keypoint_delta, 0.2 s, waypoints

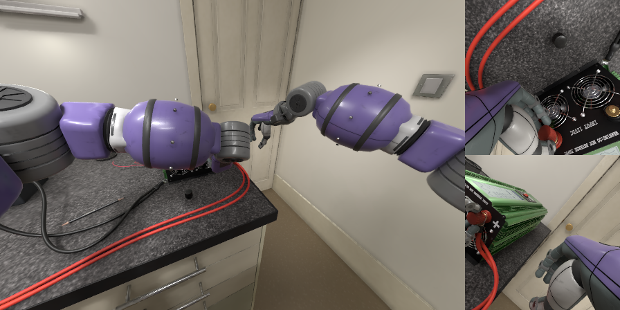R 86 221 508, -10 97 23, -53 -25 81, 29, tips 15 25 124, 24 70 126, 6 69 125, -10 40 66. L -76 231 459, -40 0 92, -13 -99 -6, 22, tips 17 -27 124, 25 -64 125, 6 -64 125, -10 -43 56. Base. Head 0 29. Camera 348, 0 48 88, 100 0 0

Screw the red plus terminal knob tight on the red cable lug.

R500500500503501496498499504t500501500i500500500m500499500r500500500 L500501500480505491520496508t500500500i499499500m500498500r500501504
